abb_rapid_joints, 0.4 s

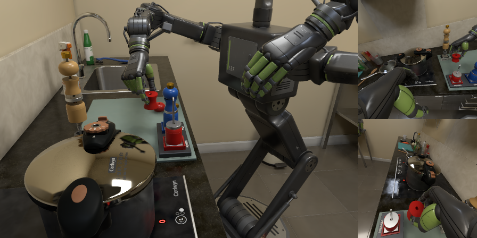R joints 110 20 -100 88 109 -46 31, 489 83 190, -23 25 -94, 74 67 -1, 14, tips 15 27 124, 15 67 125, 7 44 63, -10 42 57, -22 41 51. L joints 71 101 -33 115 115 -80 31, 335 370 298, 0 -38 -92, -100 0 0, 70, tips 15 -4 124, 21 -89 125, 4 -89 125, -13 -90 122, -27 -92 108. Torso joints 428. Base. Camera 747 791 487, -40 -80 -44, -89 45 0
T_ROB_R: MoveAbsJ [109.8,19.9,-100.4,88.2,109.0,-46.1,30.9], vmax, fine, tool0;
T_ROB_R: g_MoveTo 13.9;
T_ROB_R: Set_thumb [15.3,26.9,123.8];
T_ROB_R: Set_index [14.6,67.4,124.9];
T_ROB_R: Set_middle [6.6,44.2,63.5];
T_ROB_R: Set_ring [-10.0,41.5,56.9];
T_ROB_R: Set_little [-21.6,41.3,51.4];
T_ROB_L: MoveAbsJ [71.4,101.0,-32.6,115.3,115.2,-80.3,30.9], vmax, fine, tool0;
T_ROB_L: g_MoveTo 70.5;
T_ROB_L: Set_thumb [15.2,-3.7,124.4];
T_ROB_L: Set_index [20.8,-89.3,125.2];
T_ROB_L: Set_middle [4.0,-89.1,125.0];
T_ROB_L: Set_ring [-12.8,-89.8,121.8];
T_ROB_L: Set_little [-27.4,-92.0,108.2];
Set_torso [428.3];
Set_base [0.0,0.0,0.0];

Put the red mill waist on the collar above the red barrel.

T_ROB_R: MoveAbsJ [113.4,20.5,-97.6,91.1,113.7,-49.6,28.9], vmax, fine, tool0;
T_ROB_R: g_MoveTo 0.0;
T_ROB_R: Set_thumb [17.4,49.8,116.0];
T_ROB_R: Set_index [18.5,43.3,116.1];
T_ROB_R: Set_middle [6.6,45.0,62.8];
T_ROB_R: Set_ring [-10.2,42.6,55.8];
T_ROB_R: Set_little [-21.2,41.4,51.2];
T_ROB_L: MoveAbsJ [71.4,101.0,-32.8,115.3,115.1,-80.2,30.9], vmax, fine, tool0;
T_ROB_L: g_MoveTo 70.8;
T_ROB_L: Set_thumb [15.4,-3.2,124.4];
T_ROB_L: Set_index [20.9,-89.2,125.2];
T_ROB_L: Set_middle [4.0,-88.9,125.0];
T_ROB_L: Set_ring [-12.8,-89.7,121.8];
T_ROB_L: Set_little [-27.4,-92.2,108.6];
Set_base [0.2,0.2,0.0];
